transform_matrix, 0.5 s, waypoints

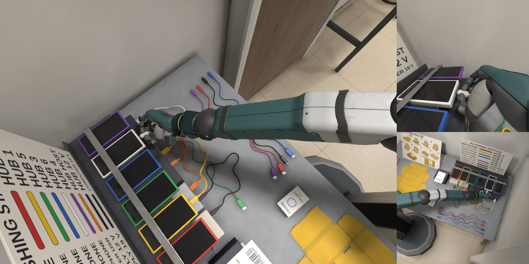R 703 542 114, 10 76 -64, 99 -14 -1, 1, tips 17 36 106, 18 58 108, 7 45 63. Base. Camera 433 504 719, 27 -16 -95, -63 -77 -5
matrix: 0.096 0.990 0.102 0.703 0.634 -0.139 0.761 0.542 0.768 -0.008 -0.641 0.114; gripper: 0.001; thumb: 0.017 0.036 0.106; index: 0.018 0.058 0.108; middle: 0.007 0.045 0.063
base: 0.000 0.000 0.000

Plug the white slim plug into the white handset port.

matrix: 0.089 0.991 0.100 0.704 0.633 -0.134 0.762 0.550 0.769 -0.005 -0.639 0.117; gripper: 0.000; thumb: 0.020 0.055 0.095; index: 0.023 0.041 0.096
